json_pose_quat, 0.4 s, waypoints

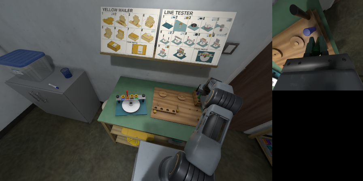R 677 -259 132, 37 -11 -92, -30 -95 0, 15. Base. Camera 17 184 774, 65 15 -74, 22 -98 0
{"arm": {"position": [0.677, -0.259, 0.132], "rotation": [0.028, 0.969, -0.150, 0.193], "gripper": 0.015}, "base": [0.000, 0.000, 0.000]}

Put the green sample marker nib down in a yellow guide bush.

{"arm": {"position": [0.670, -0.258, 0.179], "gripper": 0.007}}
